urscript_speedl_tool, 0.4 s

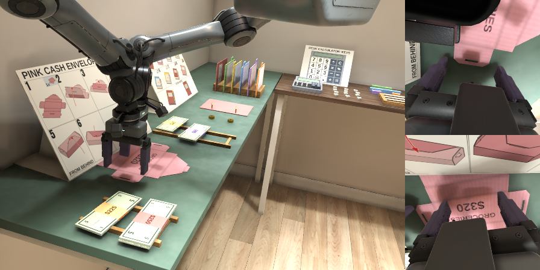R -171 449 1005, -6 100 2, 23 0 97, 94. L -163 447 868, 0 100 0, 97 0 -25, 94. Base. Camera 489, 3 37 93, 100 -9 0

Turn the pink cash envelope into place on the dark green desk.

speedl(in_tool([0.045, 0.015, 0.047, 0.00, 0.01, 0.13]), a=5) # right
rq_move(1) # right
speedl(in_tool([0.024, 0.001, 0.068, 0.00, 0.00, 0.00]), a=5) # left
rq_move(0) # left
set_base([0.000, 0.000, 0.000])
